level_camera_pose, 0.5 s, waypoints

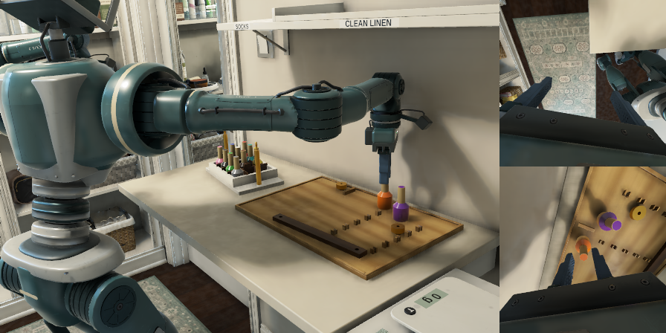R 288 393 1037, 0 100 -1, -36 -1 -93, 34. L -494 252 1371, 0 100 0, 30 0 -95, 110. Base. Camera 483, -2 32 95, 100 8 0
R572598509500600499464499407034 L376563593500600500530500405110 B500500500

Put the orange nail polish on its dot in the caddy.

R572603509500600499464499407034
